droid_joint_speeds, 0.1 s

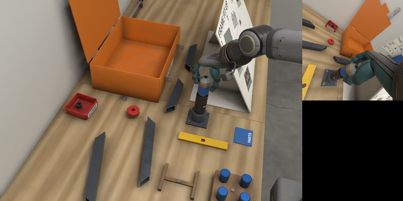R joints 46 -2 8 116 8 31 -11, 410 -241 1007, -1 1 -100, 85 -53 -2, 37, tips 12 14 104, 20 64 106, 6 64 105. Torso joints 507. Base. Camera 388 436 1608, 17 -68 -71, -96 -27 3

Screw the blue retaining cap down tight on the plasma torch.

[0.17, 0.34, -0.17, -0.39, 1.08, 0.86, -2.45, 0.55, -0.001, 0.012, 0.000, -0.001, -0.025, 0.000, 0.000, -0.009, 0.000, 0.000, 0.000, 0.000, 0.00]
